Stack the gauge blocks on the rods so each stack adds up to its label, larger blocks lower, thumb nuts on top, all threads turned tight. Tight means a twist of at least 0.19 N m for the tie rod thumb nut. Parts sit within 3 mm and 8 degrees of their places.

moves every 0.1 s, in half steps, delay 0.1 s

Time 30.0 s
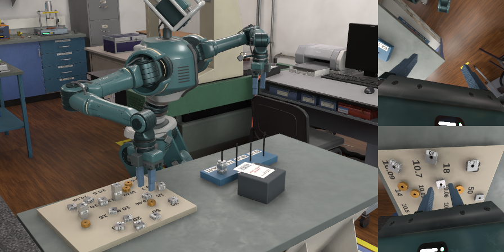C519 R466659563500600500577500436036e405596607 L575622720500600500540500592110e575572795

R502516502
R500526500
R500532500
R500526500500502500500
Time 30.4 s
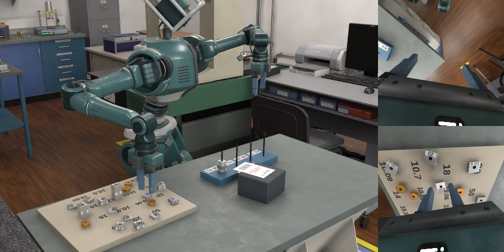C519 R466662563500600500577500436036e406595606 L575622720500600500540500592110e575572795

R500516500
hold
hold
R500500500500500500483
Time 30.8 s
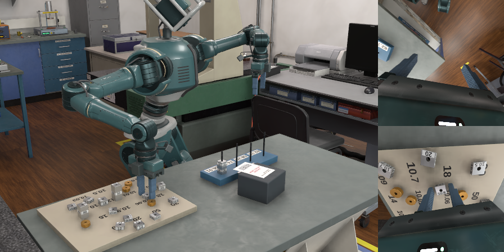C519 R466666563500600500577500436036e406595605 L575622720500600500540500592110e575572795

hold
R500502500
hold
hold
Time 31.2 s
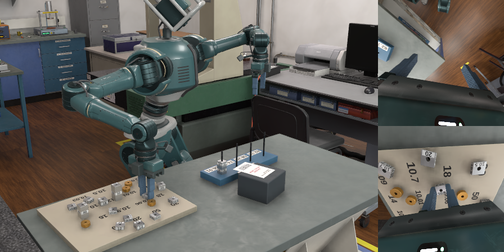C519 R466666563500600500577500436024e406595605 L575622720500600500540500592110e575572795

hold
R500488502
R505470503e498506502
R522446514e500504500
R541428526e508500492
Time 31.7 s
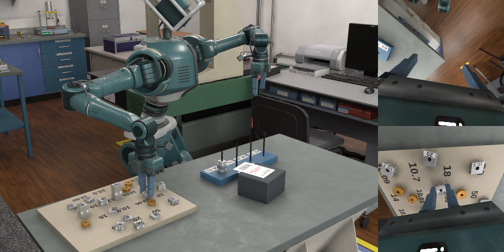C519 R466663564500600500577500436023e406595606 L575623720500600500540500592110e575572795

R560430538e520496481
R572442547500502500500e536490469
R581452551500506500500e547488463
R584460555502506500500
